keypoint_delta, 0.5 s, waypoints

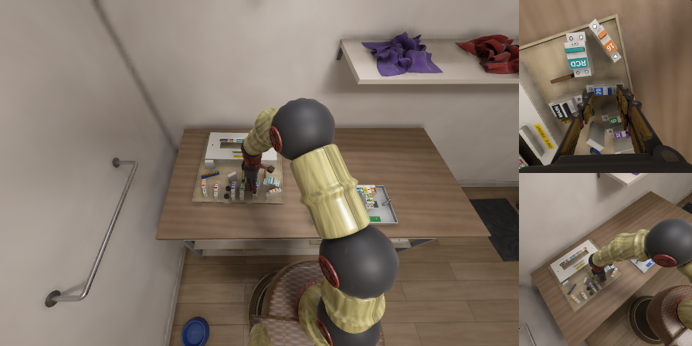R -27 860 489, 0 100 -1, -26 -1 -97, 44. Base. Camera 1758, 0 84 54, 100 0 0

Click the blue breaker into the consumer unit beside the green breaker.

R506443499497500489502500511 B500500500
